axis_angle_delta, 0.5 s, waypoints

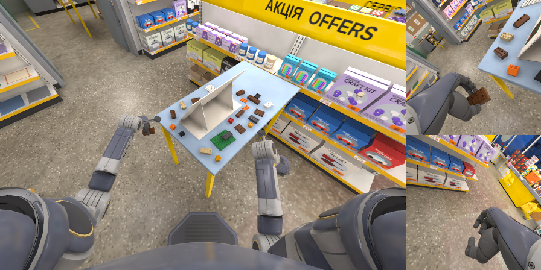R 368 -321 847, 0 -1 -100, 0 -100 1, 12, tips 17 28 106, 17 66 108, 6 43 74, -10 40 66, -21 39 60. L 583 312 846, 0 0 -100, -96 -28 0, 25, tips 15 -27 124, 24 -68 125, 7 -68 125, -10 -43 56, -22 -41 51. Base. Head 0 56. Camera 110 11 1513, 56 -1 -83, 0 -100 1

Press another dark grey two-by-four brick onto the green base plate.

right position: 0.6 -0.2 0.0; rotation: 0.16 0.70 0.70 0.2; gripper: 1.2; thumb: -0.1 0.0 0.0; index: 0.0 -0.1 0.0; middle: 0.0 0.0 -0.1; ring: 0.0 0.0 0.0; little: 0.1 0.0 0.0
left position: 0.4 -0.2 0.0; rotation: -0.47 0.87 -0.16 0.5; gripper: 1.1; thumb: 0.4 -3.5 -1.5; index: -0.3 2.0 -0.7; middle: -0.2 1.8 -0.7; ring: 0.0 0.0 0.0; little: 0.0 0.0 0.0
base: 4.8 -14.2 15.5
